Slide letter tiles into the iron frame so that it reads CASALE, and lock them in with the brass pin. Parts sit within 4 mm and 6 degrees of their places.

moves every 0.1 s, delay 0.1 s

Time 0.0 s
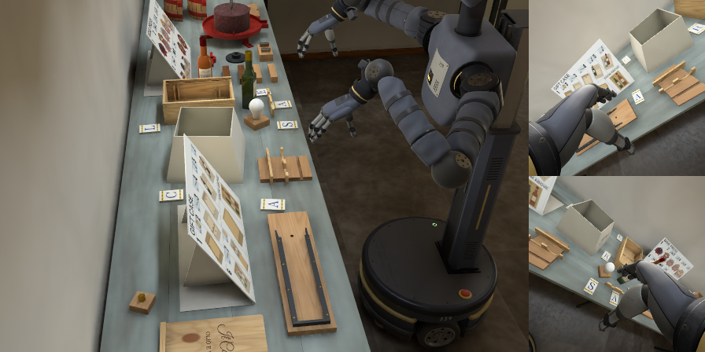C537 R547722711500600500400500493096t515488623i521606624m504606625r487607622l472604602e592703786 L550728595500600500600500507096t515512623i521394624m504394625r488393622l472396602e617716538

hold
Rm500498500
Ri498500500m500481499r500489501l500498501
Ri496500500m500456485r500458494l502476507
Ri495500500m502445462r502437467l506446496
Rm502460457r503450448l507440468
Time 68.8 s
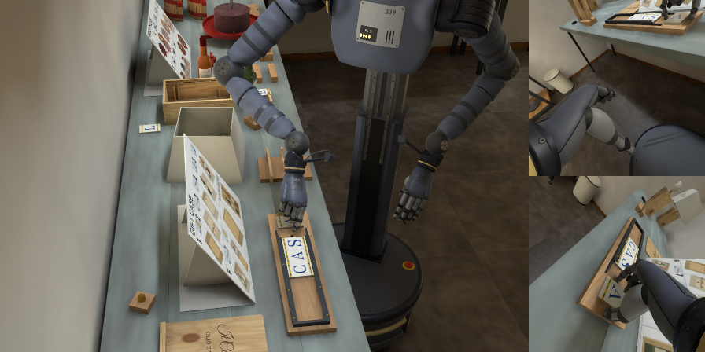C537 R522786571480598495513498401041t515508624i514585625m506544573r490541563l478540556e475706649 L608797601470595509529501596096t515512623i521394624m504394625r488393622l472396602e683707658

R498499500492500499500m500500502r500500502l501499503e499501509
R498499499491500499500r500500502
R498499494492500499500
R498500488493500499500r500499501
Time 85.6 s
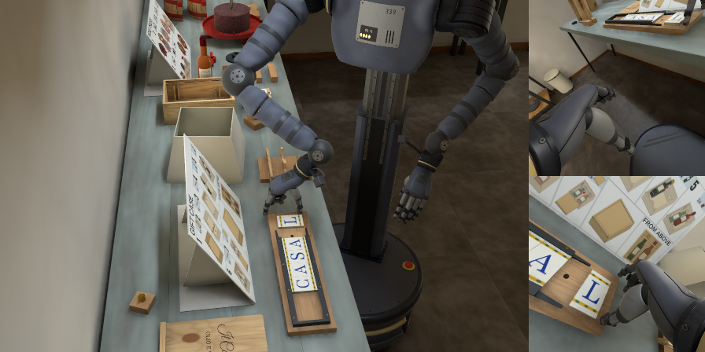C537 R511787580499600499401499490060t515496624i515598625m506543574r490540566l478540559e481698622 L608797601470595509529501596096t515512623i521394624m504394625r488393622l472396602e683707658

R484500487
R492500480
R499500474l501499501
R503500472
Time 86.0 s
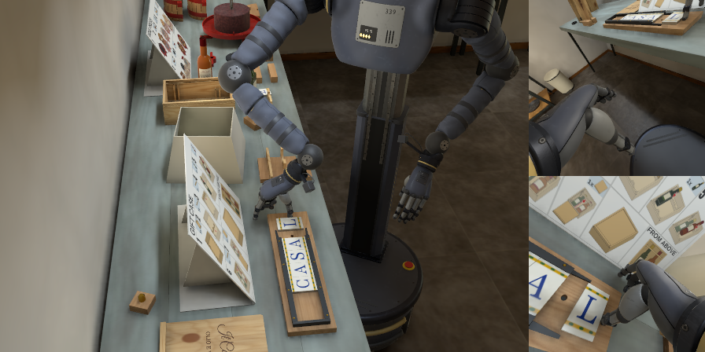C537 R508787571499600500401499490060t515496624i515598625m506543574r490540566l479539560e482697619 L608797601470595509529501596096t515512623i521394624m504394625r488393622l472396602e683707658

R504500472
R503499471e515498483
R503499472
R503500476
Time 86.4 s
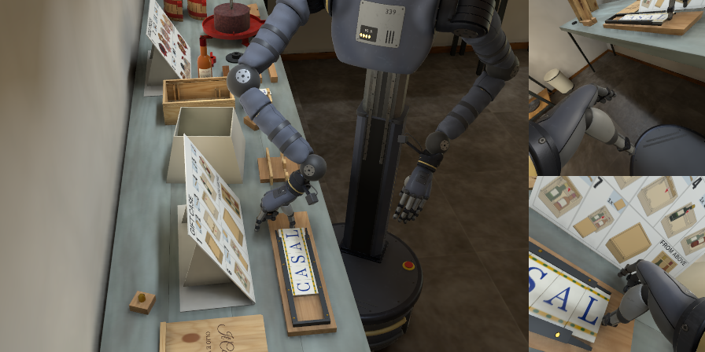C537 R509787559499600500401499490060t513496624i515598625m506543574r490540566l479539560e489696612 L608797601470595509529501596096t515512623i521394624m504394625r488393622l472396602e683707658

R502500482
R501500489t503500500
hold
R500500499t504500501
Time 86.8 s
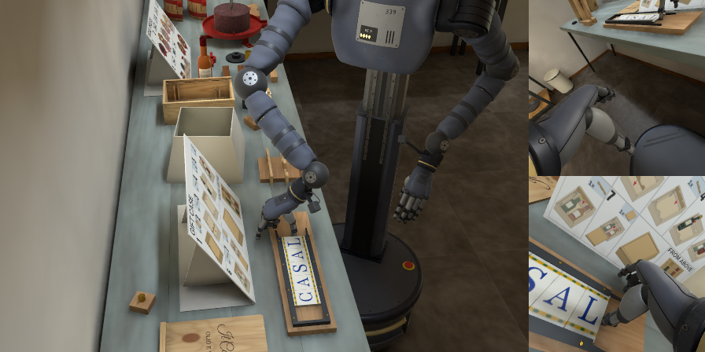C537 R510787555499600500401499489060t514496624i515598625m506543574r490540566l479539560e492697610 L608797601470595509529501596096t515512623i521394624m504394625r488393622l472396602e683707658

hold
hold
hold
R500488500
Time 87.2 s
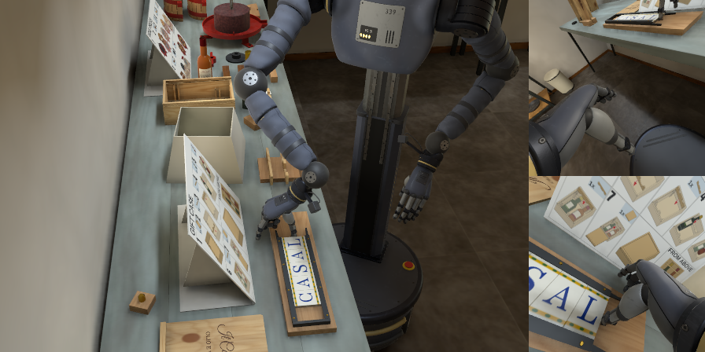C537 R510787555499600500401499489060t515496625i515598625m506543574r490540566l479539560e492697610 L608797601470595509529501596096t515512623i521394624m504394625r488393622l472396602e683707658

R499474501t503500500
R497463505500498499500e478479502
R494457511500495499500t499502499i500496500e471474506
R487457519499492500500t498510499i500490500e464473516
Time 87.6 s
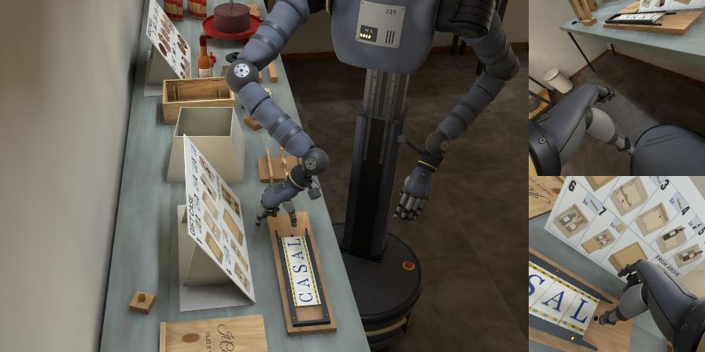C537 R509772557500600499401500486058t517496625i515596626m506543574r490540566l479539560e482688611 L608797601470595509529501596096t515512623i521394624m504394625r488393622l472396602e683707658

R482462528499488500500t498504500i500498500e460474526
R478469534499485500500t499505501i500494501m500500499r500500499l500501499e459474535
R475475538498484499500t499503500i500497500m500501500r499500500l500501500e460473543
R474481540498483499500t500504500
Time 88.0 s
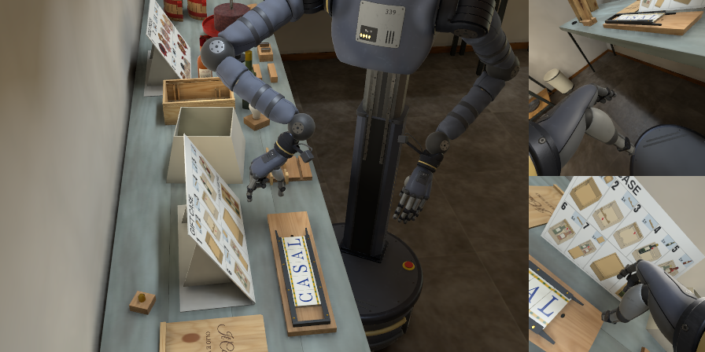C537 R498756573501600496407499462046t515505625i515588626m506544574r490540566l479539559e465677626 L608797601470595509529501596096t515512623i521394624m504394625r488393622l472396602e683707658

R475485541498482499500t500509500i500493500m500500498r500501498l500500498
R475487541498482499500t500500499i500500499m500500501r501500500l500499500
R475487541498483499500t500502500i500497500m500500501
R476487542498483498500t500497500i500503500r500500501l500500501
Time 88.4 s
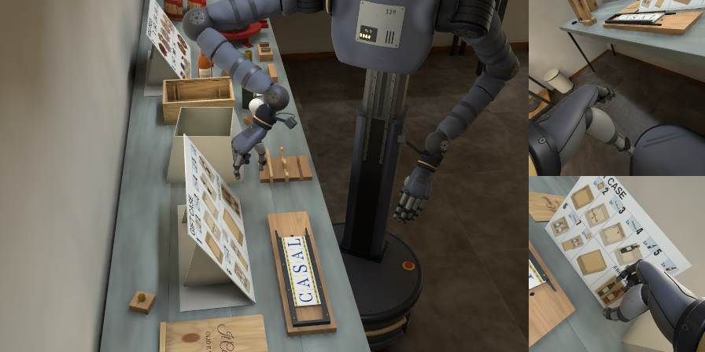C537 R488751589503600494419499441042t515508625i515585625m506544574r491540566l479539559e453666654 L608797601470595509529501596096t515512623i521394624m504394625r488393622l472396602e684707658

R476487543498483498500i500502500
R477486545498483498500
R478485546498483498500
R480485546499483498500
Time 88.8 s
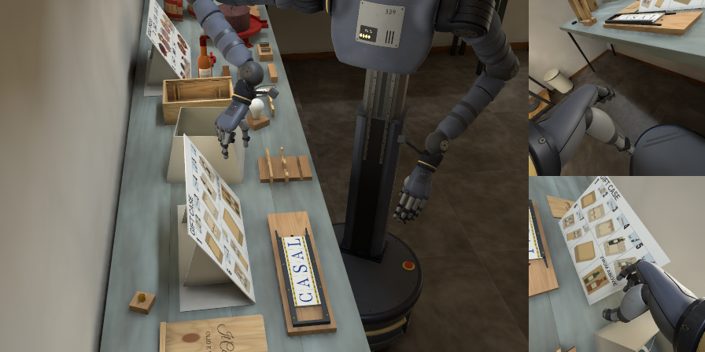C537 R478745608508599492437499422044t515506625i515587625m506544574r490540566l478539559e455655691 L608797601470595509529501596096t515512623i521394624m504394625r488393622l472396602e684707658

R483484546499483497500
R485484547498484497500
R485483546498484497500e534461541
R488484540499486498500
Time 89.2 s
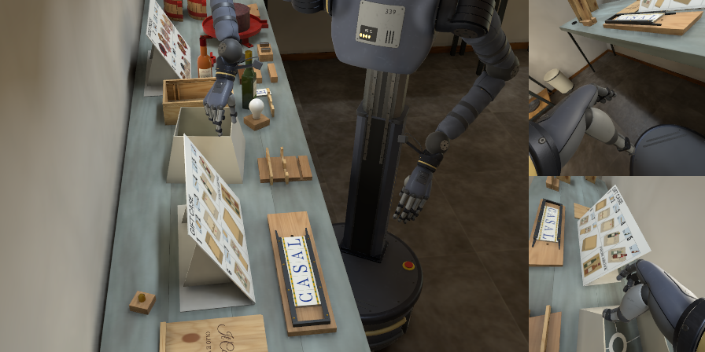C537 R471737629514599493459500409044t515506625i515587625m506544574r490540566l478539559e470640717 L608797601470595509529501596096t515512623i521394624m504394625r488393622l472396602e684707658

R490486532499489499500
R492489529499490498500
R493489529499490498500
R495489529500490498500
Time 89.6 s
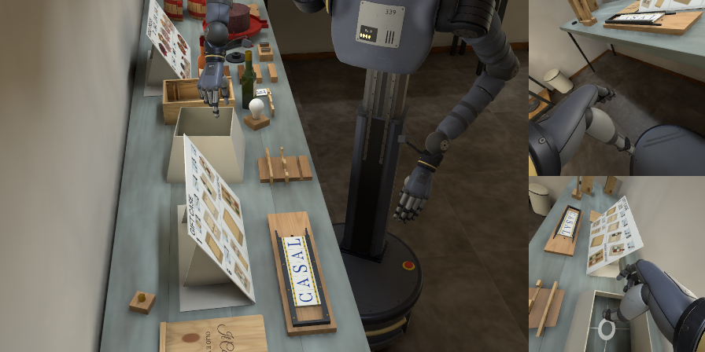C537 R467731645517598494476499403044t515506625i515587625m506544574r490540566l478539559e474619713 L608797601470595509529501596096t515512623i521394624m504394625r488393622l472396602e683707658

R497491525500492498500e503475487
R498494518500495498500
R499497509500498499500
hold
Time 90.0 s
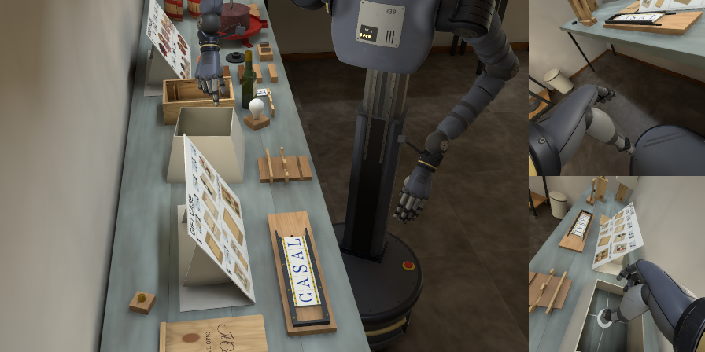C537 R466728651519598495482499402044t515506625i515587625m506544574r490540566l478539559e475612709 L608797601470595509529501596096t515512623i521394624m504394625r488393622l472396602e683707658

R500500500
hold
B499500500
B491500499
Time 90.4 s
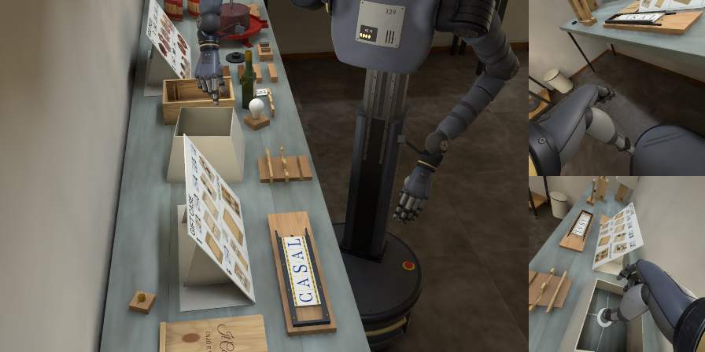C537 R466728651519598496482499402044t515506625i515587625m506544574r490540566l478539559e475612709 L608797601470595509529501596096t515512623i521394624m504394625r488393622l472396602e683707658

B478500499
B465500503
B454499507
B445499506
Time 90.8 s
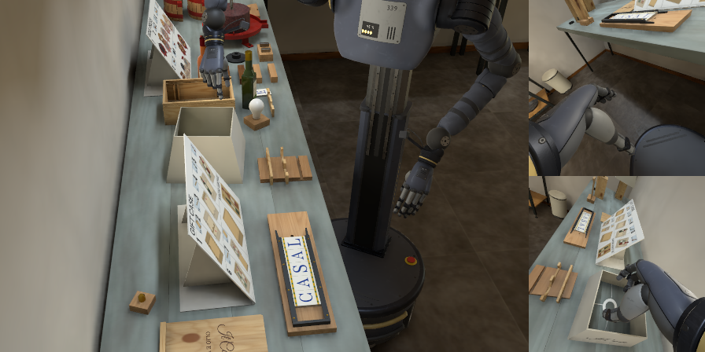C537 R473728670520598495480499402044t515506625i515587625m506544574r490540566l478539559e482612724 L613797616470595510531500595096t515512623i521394624m504394625r488393622l472396602e689707669

B441498504
B441498502
B444498500
B451498498
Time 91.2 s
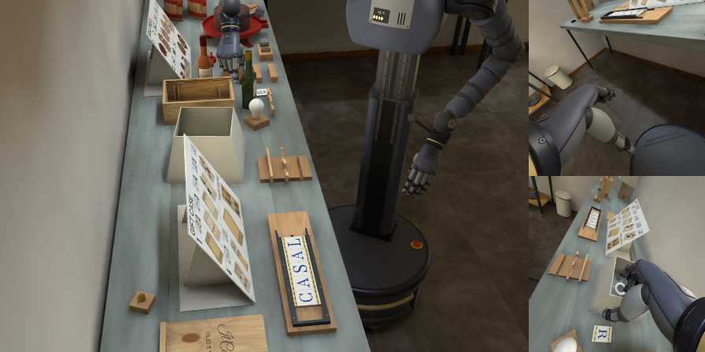C537 R483728691519598495479499402044t515506625i515587625m506544574r490540566l478539559e493612748 L623797637470595509532501595096t515512623i521394624m504394625r488393622l472396602e700707692

B462498498
B474498498
B488498498
B492498498
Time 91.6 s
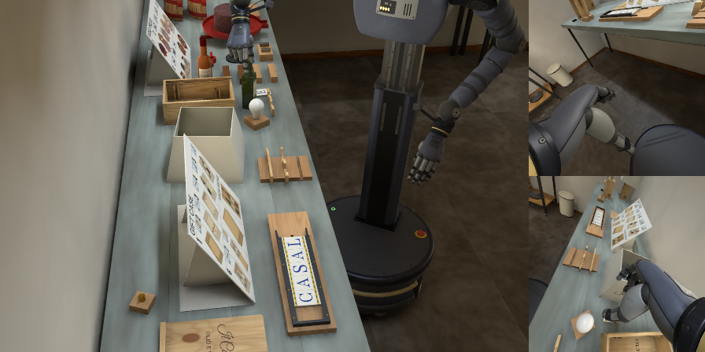C537 R488728703519598495479499402044t515506625i515587625m506544574r490540566l478539559e498612760 L628797649470595509531501595096t515512623i521394624m504394625r488393622l472396602e705707704

B484498499
B470498500
B458499500
B448499500
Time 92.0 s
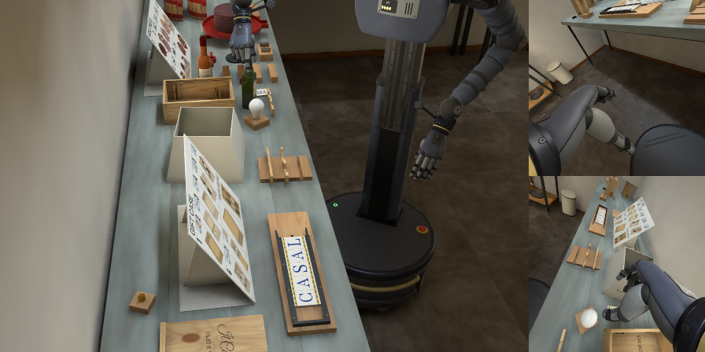C537 R492729711520598496480500402044t515506625i515587625m506544574r490540566l478539559e502612769 L633798658470595510531500595096t515512623i521394624m504394625r488393622l472396602e710707715

B442499503
B440499504
B443499503
B448499503
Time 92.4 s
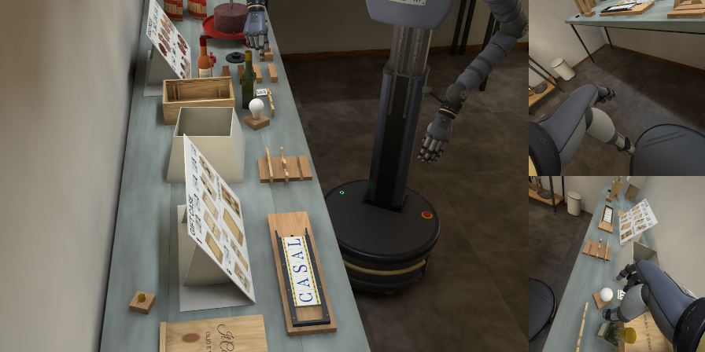C537 R503728734519598495482499402044t515506625i515587625m506544574r490540566l478539559e512612791 L645797683470595509529501596096t515512623i521394624m504394625r488393622l472396602e720707740

B457499502
B468499501
B482499499
hold
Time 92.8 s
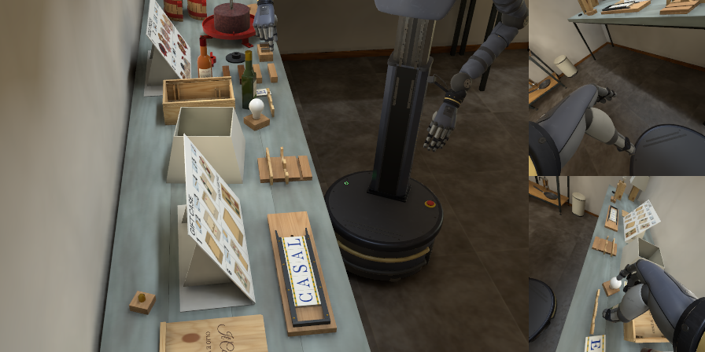C537 R510728748519598495482498402044t515506625i515587625m506544574r490540566l478539559e517612804 L651797698469595508529501596096t515512623i521394624m504394625r488393622l472396602e726706755

hold
hold
hold
hold
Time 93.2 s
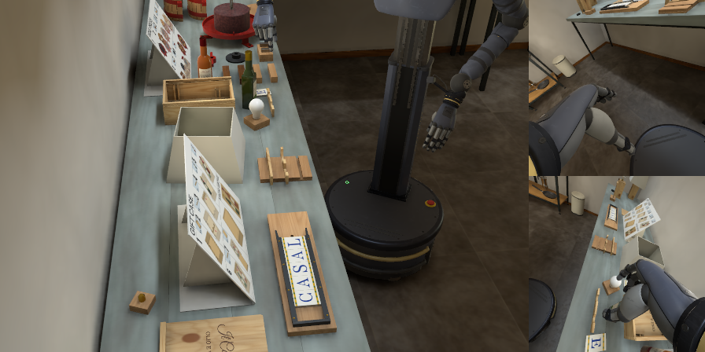C537 R509728746520598496482499402044t515506625i515587625m506544574r490540566l478539559e517612804 L650797696470595509529500596096t515512623i521394624m504394625r488393622l472396602e726707754

hold
hold
hold
hold
